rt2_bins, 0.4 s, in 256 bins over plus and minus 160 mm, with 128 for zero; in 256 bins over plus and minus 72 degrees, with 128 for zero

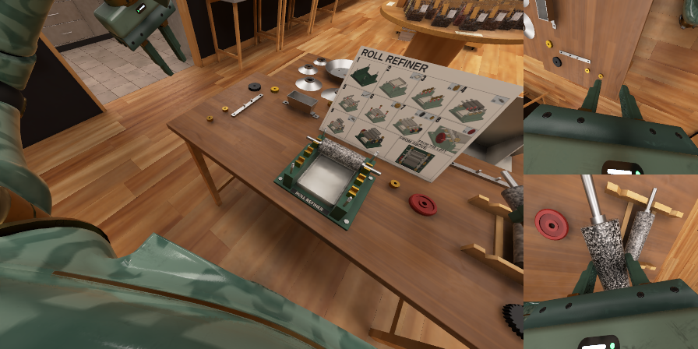R 504 -442 968, 4 -23 -97, 21 -95 23, 50. L 463 378 1144, 35 0 -94, -90 26 -34, 34. Base. Camera 152 28 1316, 53 23 -82, 40 -92 0

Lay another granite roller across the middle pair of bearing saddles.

0 132 203 128 115 126 158 164 128 128 128 128 128 128 177 128 128 128
